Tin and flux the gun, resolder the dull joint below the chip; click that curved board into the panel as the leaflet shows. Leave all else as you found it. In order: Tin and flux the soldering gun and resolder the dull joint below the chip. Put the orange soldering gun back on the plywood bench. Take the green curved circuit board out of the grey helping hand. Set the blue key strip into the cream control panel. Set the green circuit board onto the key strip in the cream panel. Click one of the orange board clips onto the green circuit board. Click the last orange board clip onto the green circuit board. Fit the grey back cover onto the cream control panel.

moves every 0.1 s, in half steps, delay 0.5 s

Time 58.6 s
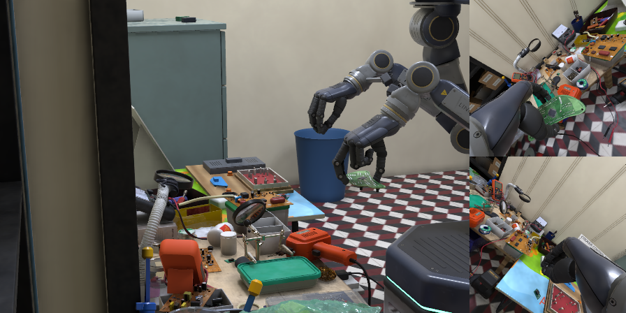C513 R558594726469594487413466465000t514543624i522553625m504551625r488550622l473553609e656601735 L567601625496600499599504510052t515487624i523421625m506420625r490459562l478460556e649594593

B470449499
B471450499
B473454500
B477461500
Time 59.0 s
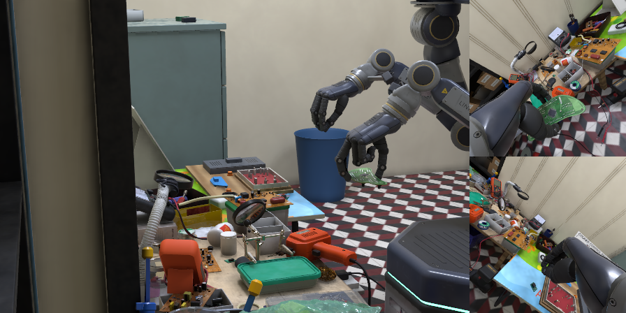C513 R561594739469594488413466465000t514543624i522553625m504551625r488550622l473553609e661601750 L570601638496600500599504510052t515487624i523421625m506420625r490459562l478460556e653594609

B483471499
B490482499
B497492500
B500489501
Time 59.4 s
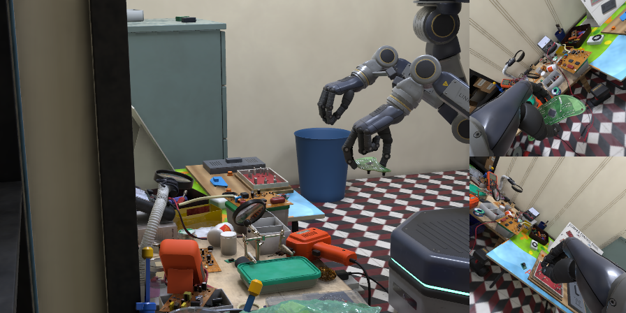C513 R569594764469594487413466465000t514543624i522553625m504551625r488550622l473553609e668601775 L578601663496600499599504510052t515487624i523421625m506420625r490459562l478460556e661594633

B500476500
B499461500
R501500506498500501500 B498450500
B498445500
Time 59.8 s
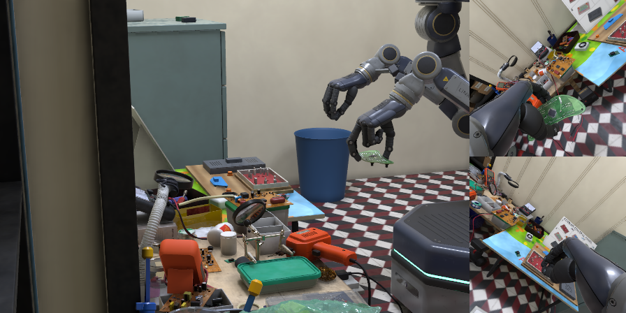C513 R573594776469594487413466465000t514543624i522553625m504551625r488550622l473553609e671601785 L581600676496600499599504510052t515487624i523421625m506420625r490459562l478460556e663594643

B498445500
B498451501
B499461501
B500475500
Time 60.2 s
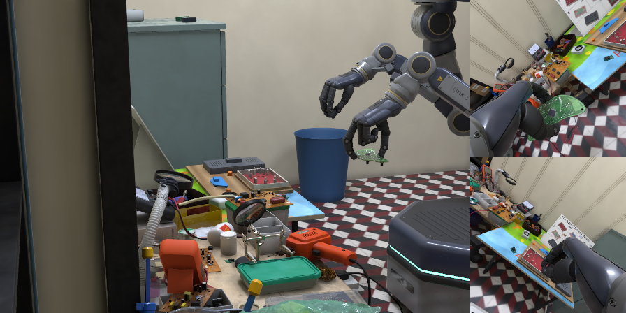C513 R570594788469594488413466465000t514543624i522553625m504551625r488550622l473553609e668601800 L578601687496600500599504510052t515487624i523421625m506420625r490459562l478460556e660594658

B500489500
hold
R501498497
hold
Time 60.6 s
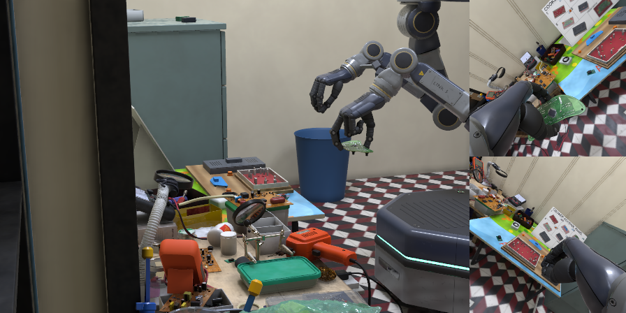C513 R565594811468594487413466465000t514543624i522553625m504551625r488550622l473553609e663601821 L574601710496600499599504510052t515487624i523421625m506420625r490459562l478460556e656594679

hold
hold
hold
Ri499498499
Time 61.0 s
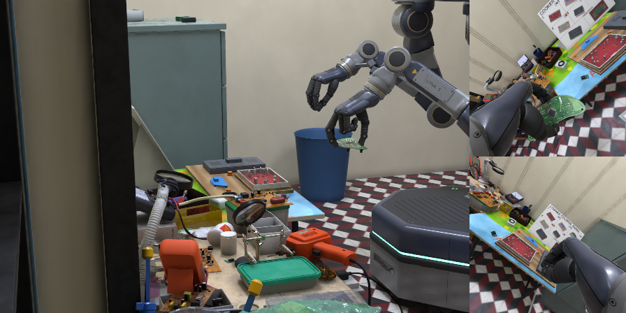C513 R564594815468594487413466465000t514543624i522553625m504551625r488550622l473553609e663601824 L573601714496600499599504510052t515487624i523421625m506420625r490459562l478460556e655594682

Rt501497501i500505502m500502501r500500499
Rt500481503i501522504m500515503r502492491l502496497
Rt499465503i502539502m499536504r503484472l508486485
Rt501458500i502541498m502544500r502488455l509483466
Rt501468497m503538496r501499460l504492460
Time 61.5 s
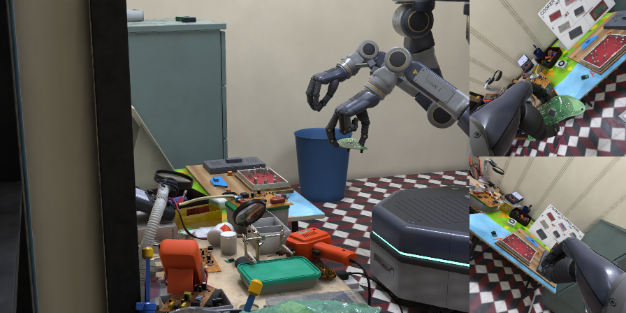C513 R564594814468594487413466465000t514543624i521553625m504551625r488550622l473553609e663601823 L573601714496600499599504510052t515487624i523421625m506420625r490459562l478460556e655594681

Rt501478496i501515496l500500471
hold
Rl500501496
R500500500t500506501i500497500m500496500r499502497l499502497
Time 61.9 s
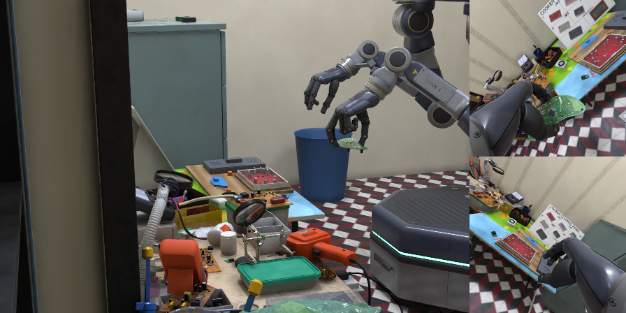C513 R564594815468594487413466465049t514517628i523584629m503577630r490536600l479541598e663601823 L573601714496600499599504510052t515487624i523421625m506420625r490459562l478460556e655594682

R489504496t500515501i500489500m500488500
R475510489501502497500t500514501i500490500m500488500
R454522479501502493500t500511500i500493499m500488500
R434530470503504492500t499511500i500491499m500488500
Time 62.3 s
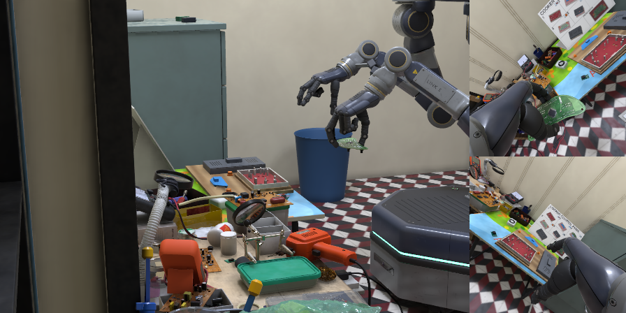C513 R564594815468594487413466465096t515489623i524604625m507606625r491539569l480538562e663601823 L573601714496600499599504510052t515487624i523421625m506420625r490459562l478460556e655594682

R423534464503504492500t500512500i500489500m500488500
R418536462502504490500t500511500i500489500m500488500
R415538461502506490500t500509500i500488500m500488500
R414538459505506491500t500509500i500488500m500488500
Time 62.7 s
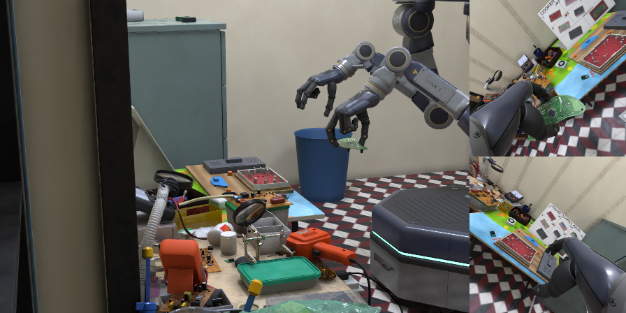C513 R558597812471595488412468466073t515504625i524592626m506593625r490540566l479539560e656603824 L573601714496600499599504510052t515487624i523421625m506420625r490459562l478460556e655594682

R415538461505504491500t500509500i500488500m500489500
R415538461503504492500t500503500i500494500m500495500
R415538461502506490500t500504500i500496500m500496500
R415538461502506490500t500503499i500498499l500500499
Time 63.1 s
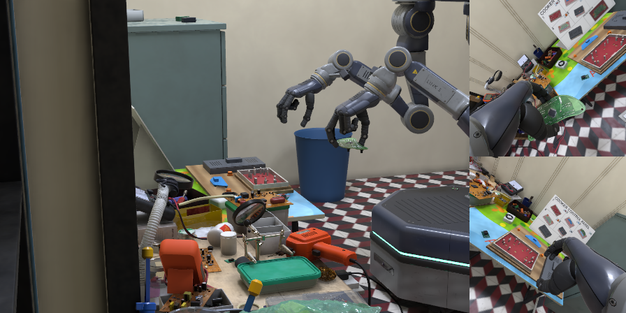C513 R541605804478597491408476468044t515518625i524577626m506577625r490540566l479539560e638605822 L573601714496600499599504510052t515487624i523421625m506420625r490459562l478460556e655594682

R413538462503504492500t500504499i500497499m500498499r500500498l500500498
R414538464503504492500t500502500i500499500m500499500r501500500l501500500
R416538463503506492500i500501500m500501500r500500501
R415538461503506492500m500501500l500500501
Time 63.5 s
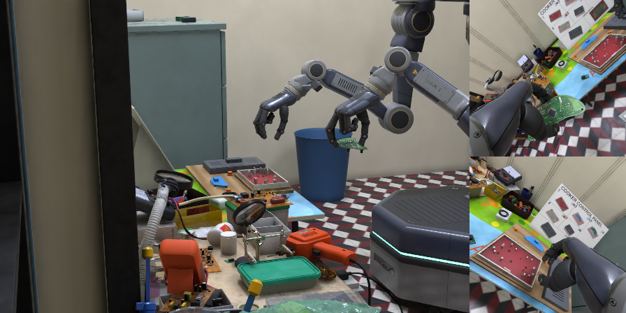C513 R524613796485599495406484470027t515525625i524567626m506567625r490540566l479539560e625604818 L573601714496600499599504510052t515487624i523421625m506420625r490459562l478460556e655594682

R420538463503504492500i500501500
R429534468501504493500
R446524478500504496500
R466514487
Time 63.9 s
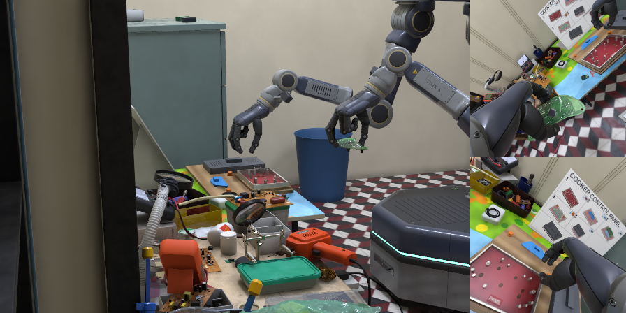C513 R503623786493600498404493474021t515528624i524565625m506565625r490540566l479539559e604597810 L573601714496600499599504510052t515487624i523421625m506420625r490459562l478460556e655594682

R484506494500502500500
hold
hold
hold
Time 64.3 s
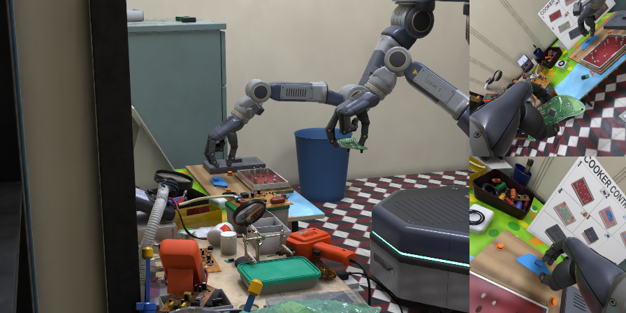C513 R488630779500600500403500476022t515529625i524566625m506566625r490540566l478539560e588585805 L573601714496600499599504510052t515487624i523421625m506420625r490459562l478460556e655594682

R500518500
R499536498
R499536498
R500524500
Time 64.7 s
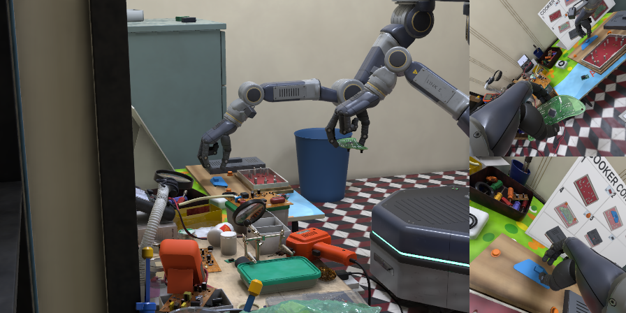C513 R486631778500600500403500477022t515529625i524566625m506566625r490540566l478539560e586583805 L573601714496600499599504510052t515487624i523421625m506420625r490459562l478460556e655594682

R503512501
hold
hold
hold
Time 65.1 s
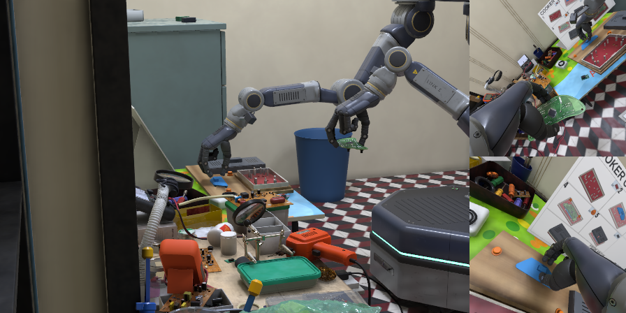C513 R486636778501600500403501477022t515529625i524566625m506566625r490540566l478539560e586583805 L573601714496600499599504510052t515487624i523421625m506420625r490459562l478460556e655594682

hold
Rt500506500i500496500m500496500
hold
Rt500506499i500496500m500496500
Rt500505499i500496500m500496500
Rt500504500i500496500m500496500
Rt500498500i500495500m500498500
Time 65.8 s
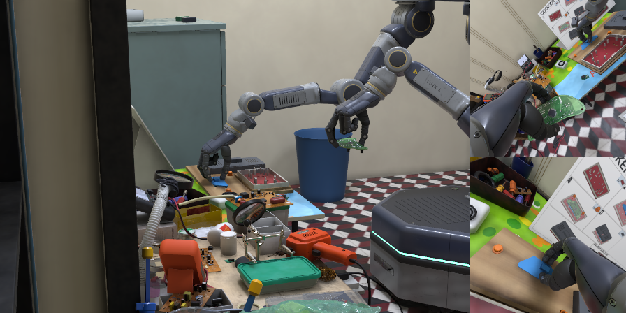C513 R486639778500600500403500477022t515529625i524566625m506566625r490540566l478539560e586583805 L573601714496600499599504510052t515487624i523421625m506420625r490459562l478460556e655594682

Rt500502499i499499499
Rt501508498i499498499m500498499r500500498l501500498
Rt501513496i499498499m500496498r500500497
Rt501511497i499496499r500500497l501500497
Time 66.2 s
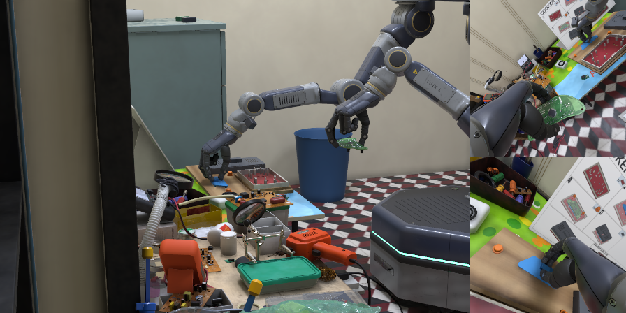C513 R486639778500600500403500477011t515535624i524561625m506561625r490540566l478539560e586583805 L573601714496600499599504510052t515487624i523421625m506420625r490459562l478460556e655594682

R500492500i499494499m499494498r500500497
R500480500i499494498r500500497l501500498
R502462499r500500497l500500498
R507446501r500500497l500500498
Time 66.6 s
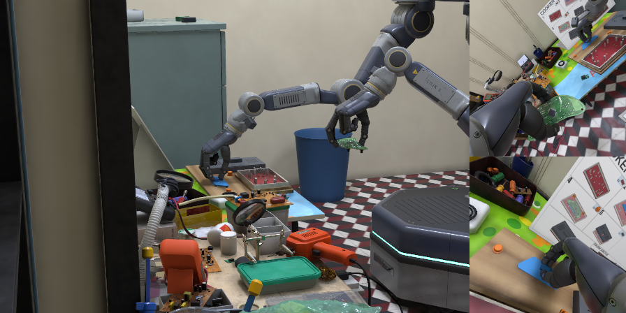C513 R486639778500600500403500477009t515535624i523559625m506560625r490540566l479539559e586583805 L573601714496600499599504510052t515487624i523421625m506420625r490459562l478460556e655594682

R531450501
R570472500500498500500r500501497l500501498
R597492501
R606498503500498500500
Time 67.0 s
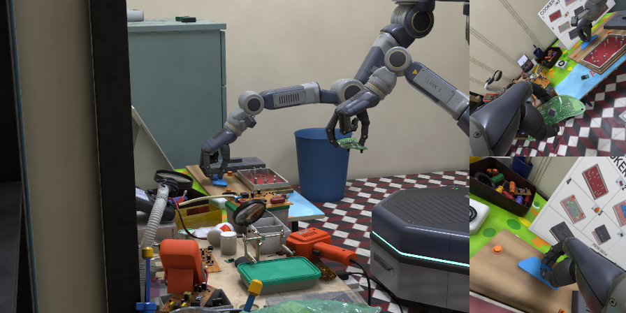C513 R486636778500600500403500477008t515536624i523559625m506559625r490540561l479540556e586583805 L573601714496600499599504510052t515487624i523421625m506420625r490459562l478460556e655594682

R604502502499496498500r500501499l500501498
R594506500
R568510500
R533516501r499501499
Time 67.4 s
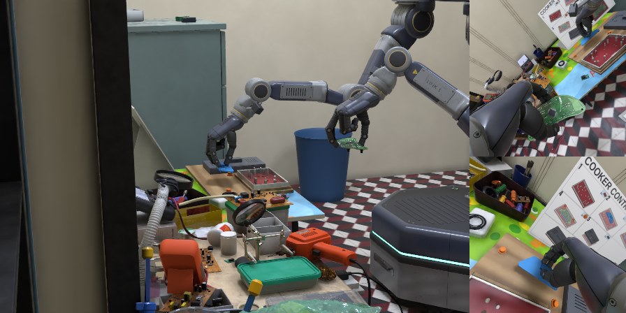C513 R493628778500600500403500477008t515536624i523559625m506559625r490540559l479540554e592589805 L573601714496600499599504510052t515487624i523421625m506420625r490459562l478460556e655594682

R509514500
Rt500511497r500501499
hold
R500500500
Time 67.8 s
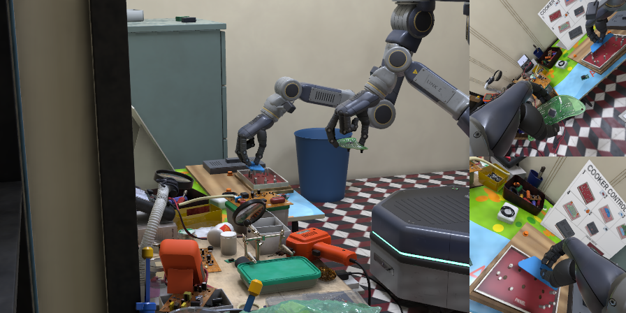C513 R517628778499600500403499475008t515536624i523559625m506559625r490542557l478541551e613601811 L573601714496600499599504510052t515487624i523421625m506420625r490459562l478460556e655594682

hold
R500506500500498500500
R499518498500494500500
R499528498500494500500
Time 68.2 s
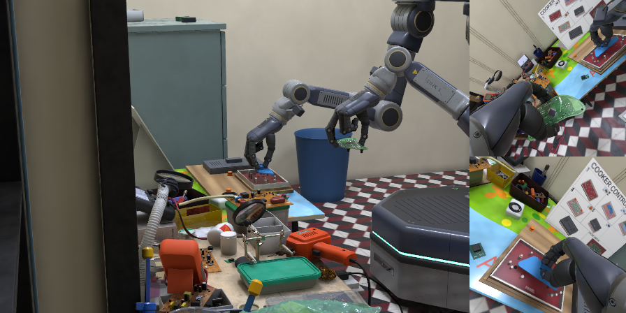C513 R519631778500600500403500475008t515536624i523559625m506559625r490543556l478541551e614601811 L573601714496600499599504510052t515487624i523421625m506420625r490459562l478460556e655594682

R500528500
R503524501
R500518500
R500510500
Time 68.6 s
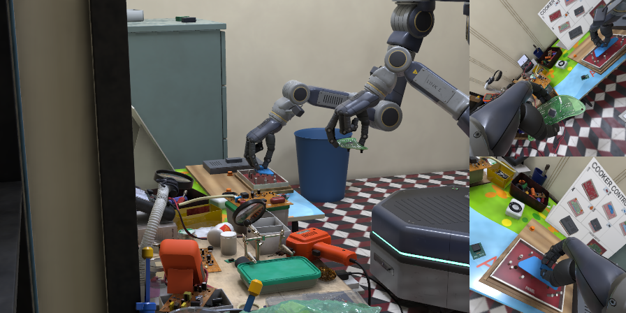C513 R519632778500600500404500473008t515536624i523559625m506559625r490543556l478541551e614601811 L573601714496600499599504510052t515487624i523421625m506420625r490459562l478460556e655594682

hold
hold
Rt500505498i500498499m500498499
Rt500499500i500499500m500499500
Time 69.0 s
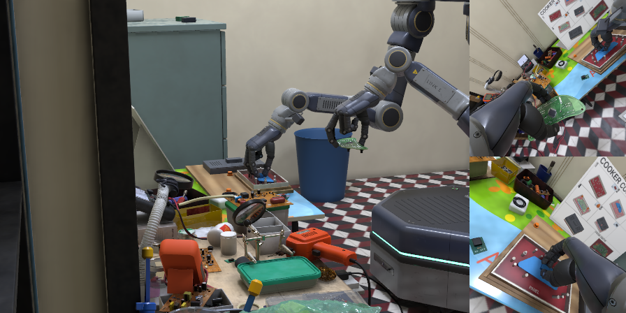C513 R519638778500600500404500471008t515536624i523559625m506559625r490543556l478541551e615602812 L573601714496600499599504510052t515487624i523421625m506420625r490459562l478460556e655594682

Rt500498500i500501500m500501500
Rt500497500i500503500m500503500
Rt500497500i500504500m500504500
Rt500493500i500505500m500505500r500499502l500499501
Rt500493500i500503500r500497503l501497503
Rt500493500r500498506l501498505
Ri501502500r500499504
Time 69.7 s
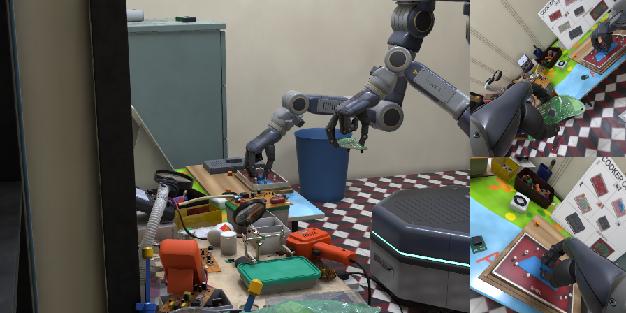C513 R519639778500600500404500472011t515534624i523561625m506561626r490543556l478541551e615602812 L573601714496600499599504510052t515487624i523421625m506420625r490459562l478460556e655594682

Rr500500503
R502492499i501502501r500500502l500500502
R502478499t500500501r500500502
R498462510499498503500t500502501r500500502l500500502 L496500506
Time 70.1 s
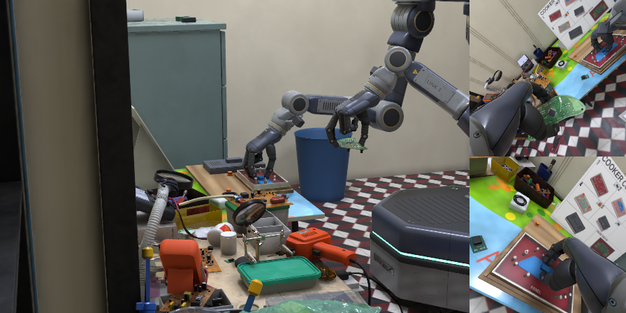C513 R519639778500600500404500472022t515528624i523564625m506565625r490540560l479539554e615602812 L573601714496600499599504510052t515487624i523421625m506420625r490459562l478460556e655594682

R496456530500496504500t500503500i500499500r500500502 L488502516
R493462558497494508500r500500502l501500502 L473504534500498500500
R490476585496492511500 L458508554500494500500
R486486602495490513500l500500501 L449510567501494502500
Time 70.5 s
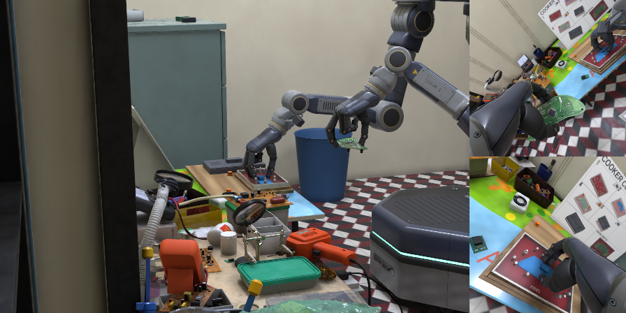C513 R519637778500600500404500472026t515525624i524567626m506565625r490540563l478539557e615602812 L573601714496600499599504510052t515487624i523421625m506420625r490459562l478460556e655594682

R486490607493490514500 L442510572501494502500e415480516
R488490606493490514500 L441512574501494502500e412476519
R488490606495490513500 L439512575501494502500e417476530
R488490606495488513500 L439512575503494501500e423476539
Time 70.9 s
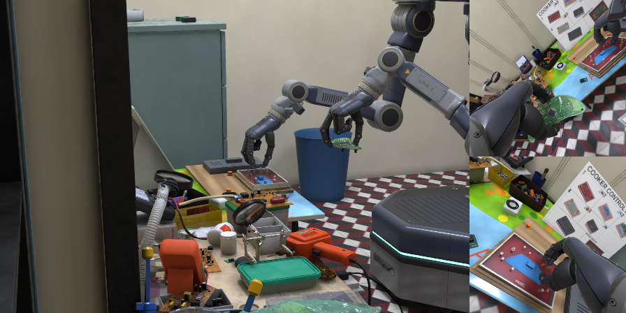C513 R517629787496600498405495468022t515528625i524566626m506565625r490540565l479539559e615602813 L569602719497600499599503511052t515487624i523421625m506420625r490459562l478460556e651594682

R485490605495488513500 L439512575503494501500e428474545
R489492593495492513500 L441512574503494501500e432472550
R491492569496494511500 L441510574501494502500
R495494544498496505500 L441514574501494502500
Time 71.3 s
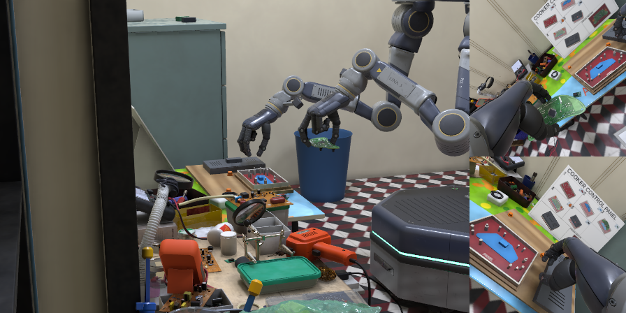C513 R513627813485599492410483461022t515529624i524566626m506565625r490540566l478539560e617603819 L554605737497600500599503517052t515487624i523421625m506420625r490459562l478460556e627589687

R499496518501498502500 L442518572501496502500
L445524564503496501500
L453532556
L458542549
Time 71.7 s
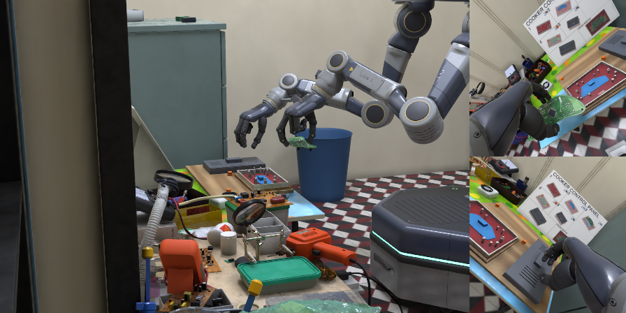C513 R510625832476596487415473455022t515529624i524566626m506565625r490540566l478539560e611601824 L540608753497600500598503521052t515487624i523421625m506420625r490459562l478460556e612582698

L461548546e482482548
L465552540e486482548
L470552535e491486550
L477548523
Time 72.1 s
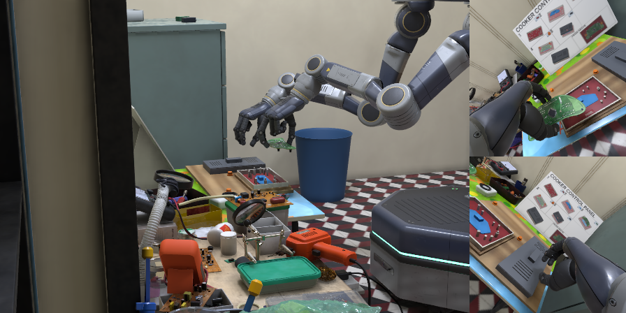C513 R510625835476596487415472455022t515529624i524566626m506565625r490540566l478539560e610601824 L528613768497600501597503524052t515487624i523421625m506420625r490459562l478460556e603577712

L489542509
L497532499
L501520497
L501510497
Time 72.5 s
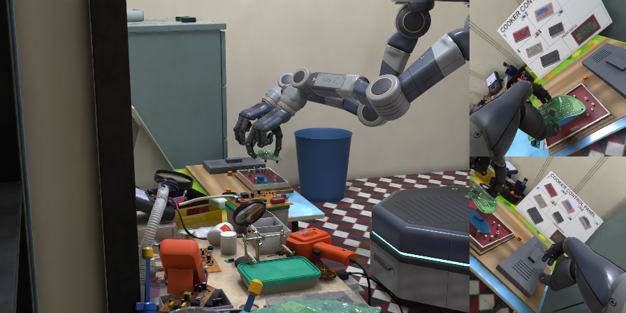C513 R510625835476596487415472455022t515529624i524566626m506565625r490540566l478539560e610600824 L520624778497600501597503524052t515487624i523421625m506420625r490459562l478460556e599573723

hold
L501500497
hold
hold
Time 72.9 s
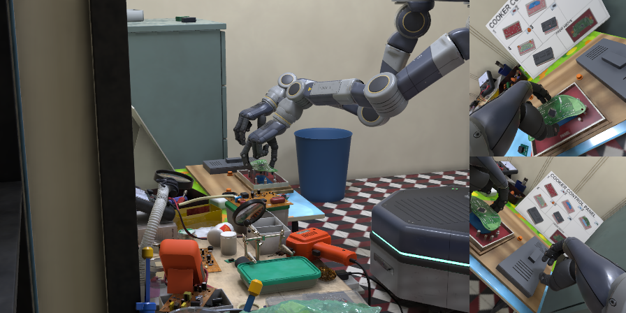C513 R510625835476596487415473455022t515529624i524566626m506565625r490540566l478539560e610601824 L518632779497600501597503524052t515487624i523421625m506420625r490459562l478460556e600573727

hold
hold
R501498497 L501496497
hold
hold
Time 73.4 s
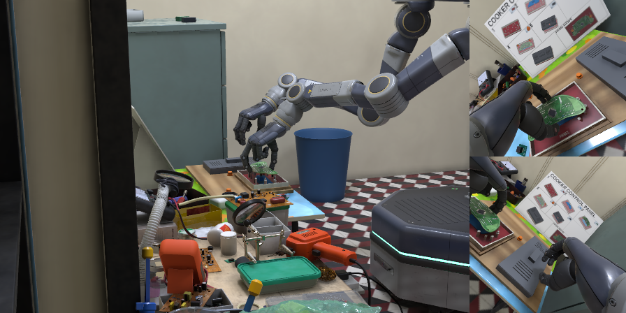C513 R510625835476596487415473455022t515529624i524566626m506565625r490540566l478539560e610601824 L518632779496600501597503524052t515487624i523421625m506420625r490459562l478460556e600573727

L502498499
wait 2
L500506500498500501500
L501514502496500502500
L501516502496500502500
L501514502
L501508502
L501504502
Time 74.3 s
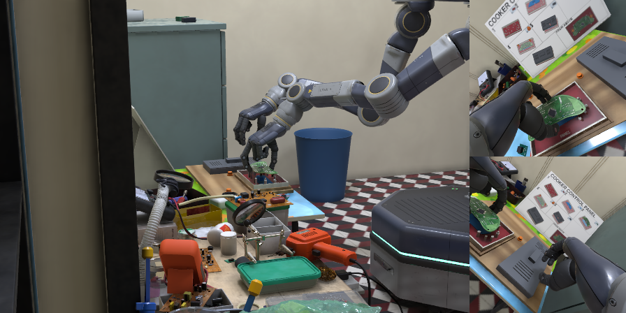C513 R510625834476596487415473455022t515529624i524566626m506565625r490540566l478539560e610601824 L518632779496600501597503524052t515487624i523421625m506420625r490459562l478460556e600573727

L499502498
L498500496
L502498495
L505498496
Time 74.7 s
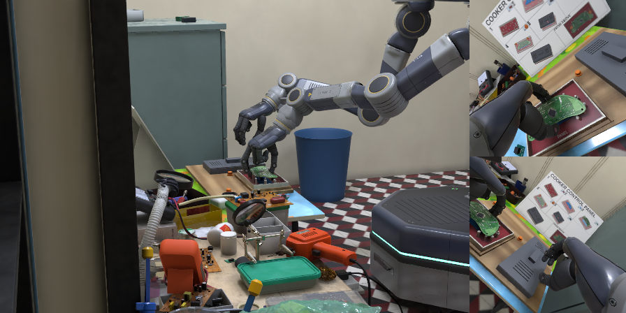C513 R510625835476596487415473455022t515529624i524566626m506565625r490540566l478539560e610601824 L518636779496600499597504524052t515487624i523421625m506420625r490459562l478460556e600573729

L504500500
hold
L501500502
L499500503
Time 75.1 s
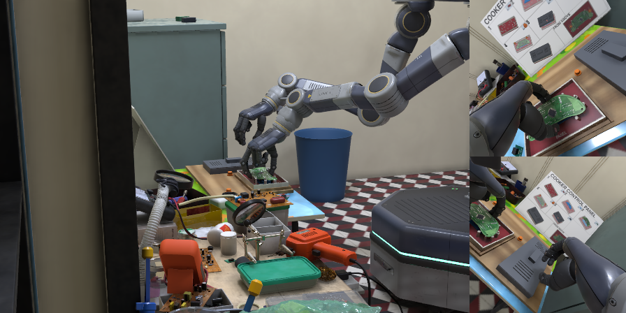C513 R510625834476596487415473455022t515529624i524566626m506565625r490540566l478539560e610601824 L518637779496600499597504524052t515487624i523421625m506420625r490459562l478460556e600574729

hold
L502498499
L503500497
hold
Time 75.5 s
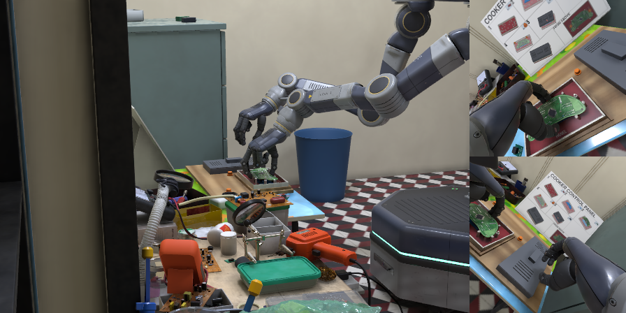C513 R510625835476596487415473455022t515529624i524566626m506565625r490540566l478539560e610601824 L518637779496600499597504524052t515487624i523421625m506420625r490459562l478460556e601574729

hold
hold
Rt500502499i499497499m500499499 Lt500498500i500501500m500501500
Rt501507499i499495499m500497499r500500499l500500499 Lt501500500i500501500m500501500
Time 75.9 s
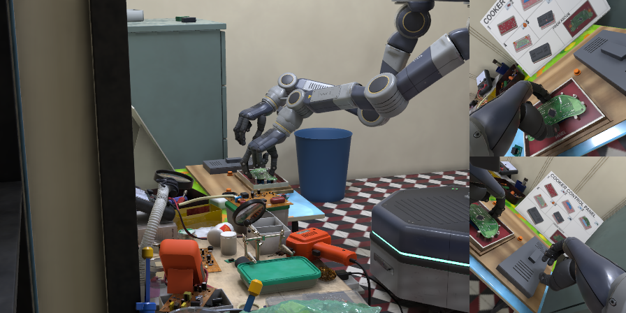C513 R510625834476596487415473455022t515529624i524566626m506565625r490540566l478539560e610601824 L518637780496600499597504524052t515487624i523421625m506420625r490459562l478460556e601574730

Rt500501500i500498500m500499500r499500500l501500500 Lt500502500i500498500m500498500
Rt500503500i500498500m500498500r500500499l501500499 Lt500502500i500497500m500497500
Rt500499500i500499500r500500501l500500501
Rt500502500l500501500 Li500498500m500499500r500500501l500500501
Rt500499500l500500501 Lr500500502l500500502
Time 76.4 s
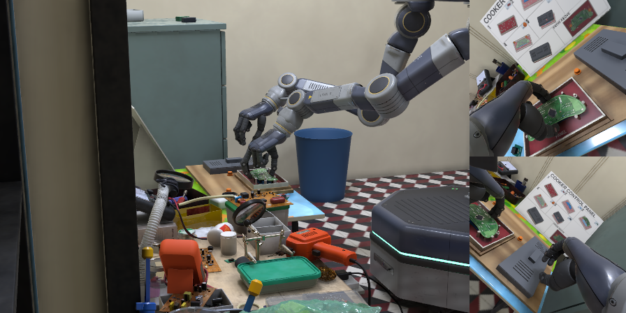C513 R510625834476596487415473455017t515531624i523563625m506564625r490540566l478539559e610601824 L518638779496600499597504524052t515488624i523421625m506420625r490459562l478460556e601574730

Rt500502500i500499500m500499500r500500499l500500499
Rt500499500i500501500r500501500l501500500 L500494500r500500502l500500502
Ri500501500r500501500 L500484500r500500502
R499498492r500500501 L507466495
R494500481501504497500 L513450485499502503500l501501501
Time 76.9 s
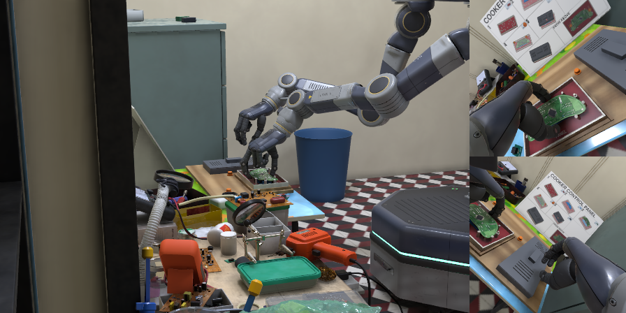C513 R510625834476596487415473455014t515533624i524561625m506562625r490540566l479539560e610601824 L518637779496600499597504524057t515490624i523418625m506417625r490459563l478460557e601574730

R486504463504508494500 L525438472498504505500e503510442
R476510441504514489500 L538430457499506507500
R468512422505518487500 L546426447500508509500
R464512413507518486500 L551426442499510512500
R464512413505518487500 L556438438498508510500
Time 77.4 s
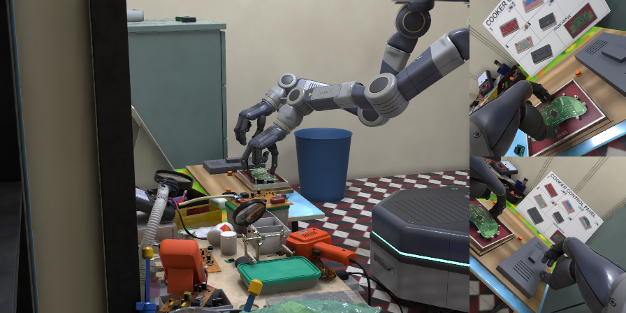C513 R510625834476596487415472455014t515532624i524562625m506561625r490541566l479539559e610601824 L519634779496600499597504524057t515490624i523417625m506417625r490459565l478460558e600574728

R465512417505518487500e467482464 L560454434497508508500e547526429
R472510432504516489500 L564468428499508507500e561530429
R482506453504512494500 L568480422499506507500e576536435
R489502476 L570484421499506507500e590536442
